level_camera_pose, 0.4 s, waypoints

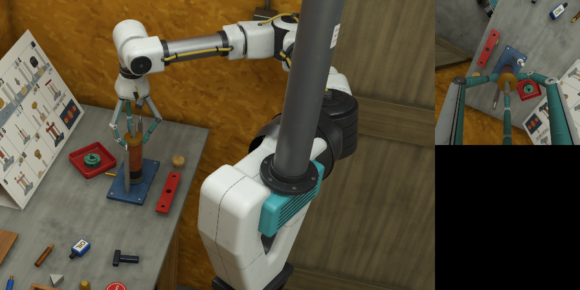R -134 1098 1261, 0 100 0, -98 0 21, 43, tips 0 -28 198, 25 14 199, -24 13 199. Base. Camera 2078, 5 66 75, 100 -8 0
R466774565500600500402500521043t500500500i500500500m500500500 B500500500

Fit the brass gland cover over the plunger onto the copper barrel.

R467774566500600500402500521028t500515496i480487493m521488492
